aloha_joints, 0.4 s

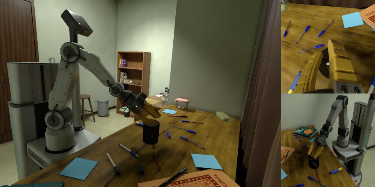R joints -32 9 127 -10 -2, 481 261 122, 70 43 -58, 54 -84 3, 31. Torso joints 362. Camera 814 -390 403, -54 82 -21, 83 56 5
[-0.552, 0.153, 2.211, -0.180, -0.039, 0.31, 0.362]

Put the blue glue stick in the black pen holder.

[-0.604, 0.095, 2.027, 0.255, 0.097, 0.29, 0.361]
